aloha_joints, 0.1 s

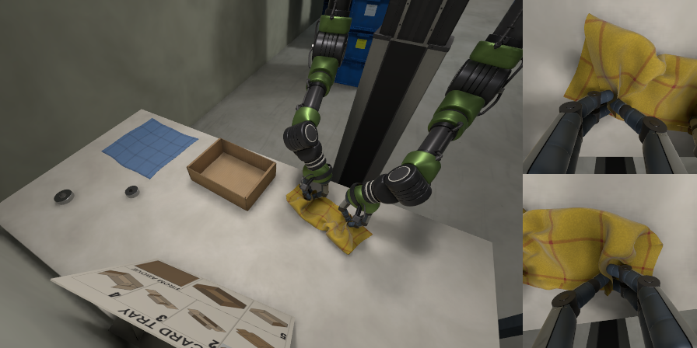R joints -13 7 71 41 -72 92, 478 -61 29, 0 -1 -100, 0 -100 1, 0, tips 0 -9 146, 12 4 148, -12 4 147. L joints -9 9 67 41 -74 87, 500 86 29, 0 0 -100, 0 -100 0, 0, tips 0 8 147, 12 -4 147, -12 -4 148. Torso joints 792. Base. Camera 968 72 693, -54 -37 -76, -55 83 -2
[-0.152, 0.162, 1.174, 0.724, -1.290, 1.525, 0.00, 0.000, 0.008, 0.147, 0.012, -0.004, 0.147, -0.012, -0.004, 0.148, -0.224, 0.115, 1.234, 0.714, -1.259, 1.600, 0.00, 0.000, -0.009, 0.146, 0.012, 0.004, 0.148, -0.012, 0.004, 0.147, 0.792, 0.000, 0.000, 0.000]

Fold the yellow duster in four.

[-0.150, 0.155, 1.251, 0.712, -1.344, 1.572, 0.00, 0.000, -0.007, 0.139, 0.012, 0.008, 0.142, -0.012, 0.009, 0.141, -0.220, 0.116, 1.299, 0.701, -1.309, 1.640, 0.00, 0.000, 0.008, 0.138, 0.012, -0.010, 0.141, -0.012, -0.009, 0.141, 0.792, 0.000, 0.000, 0.000]
